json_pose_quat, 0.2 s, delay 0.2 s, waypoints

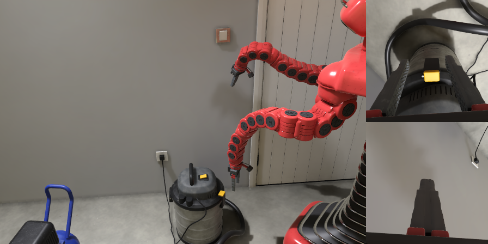R 758 -34 931, 45 -18 -87, 18 98 -11, 0. L 525 257 471, 2 -5 -100, -28 96 -6, 58. Camera -230 1372 1622, 63 -61 -48, -72 -69 -7
{"right": {"position": [0.758, -0.034, 0.931], "rotation": [0.240, 0.073, 0.965, -0.073], "gripper": 0.000}, "left": {"position": [0.525, 0.257, 0.471], "rotation": [0.008, -0.140, 0.990, -0.028], "gripper": 0.058}}

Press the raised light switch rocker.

{"right": {"position": [0.786, -0.034, 1.011], "rotation": [0.402, 0.119, 0.900, -0.121]}, "left": {"position": [0.523, 0.259, 0.479], "rotation": [0.007, -0.142, 0.989, -0.029], "gripper": 0.080}}
